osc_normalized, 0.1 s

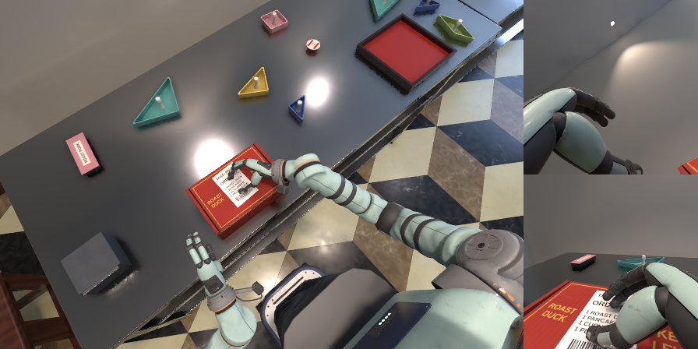R 513 -20 111, 13 79 -61, 98 -1 19, 34, tips 13 16 105, 18 62 105, 4 63 105. L 426 142 166, 91 -24 -34, -37 -8 -93, 60, tips 13 -3 105, 18 -75 105, 3 -75 105. Base. Camera 255 93 826, 30 -24 -92, -63 -77 -1

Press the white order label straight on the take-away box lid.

[-0.041, 0.003, 0.011, 0.000, 0.000, 0.000, 0.16, 0.000, 0.000, 0.000, 0.000, 0.000, 0.000, 0.000, 0.000, 0.000, -0.001, 0.069, 0.012, 0.000, 0.000, 0.000, -0.48, 0.000, 0.000, 0.000, 0.000, 0.000, 0.000, 0.000, 0.000, 0.000, 0.000, 0.000, 0.000]
